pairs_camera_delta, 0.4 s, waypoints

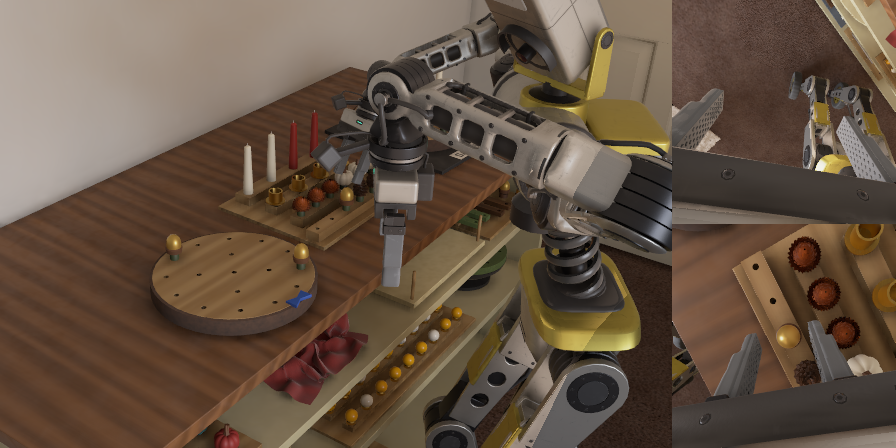R 26 -105 1831, -35 91 20, -64 -39 66, 46. L 65 32 1093, -3 87 49, 2 -49 87, 110. Base. Camera 914, 3 -87 -49

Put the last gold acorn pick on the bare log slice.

R: position x=-3 y=+52 z=+29 | base forward=+0 left=+0 turn_left=+0.0
